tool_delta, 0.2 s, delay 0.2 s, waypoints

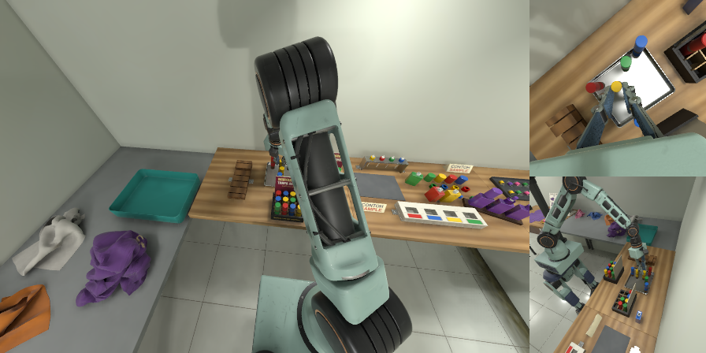R 75 589 597, 15 95 28, 88 0 -47, 21. Base. Camera 680, 0 76 65, 100 0 0

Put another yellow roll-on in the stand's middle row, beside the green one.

R505501484500500501494 B500500500
